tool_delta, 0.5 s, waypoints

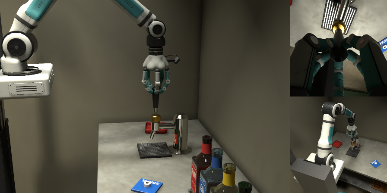R 44 345 1397, 0 100 0, -50 0 -87, 25, tips 0 -20 146, 20 -6 146, 12 17 146, -12 16 146, -19 -6 146. Camera 623, 0 26 97, 100 0 0

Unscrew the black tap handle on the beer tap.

R500500499500500379485t500524484i467510475m481472476r521472475l533511475
